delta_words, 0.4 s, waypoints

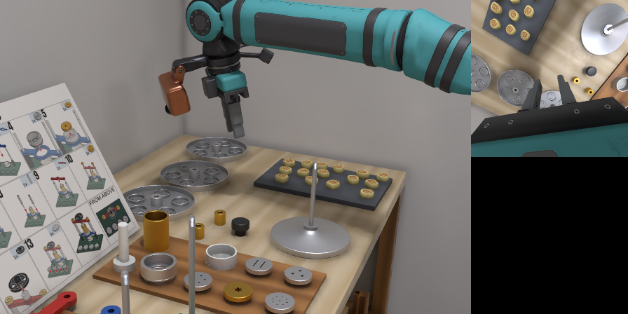R 8 373 1172, 19 98 6, 32 -1 -95, 32. Camera 536, 1 35 94, 100 -2 0

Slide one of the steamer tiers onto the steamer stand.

R left 83 down 102 away 116 tipaway 4 ccw 14 tipright 7
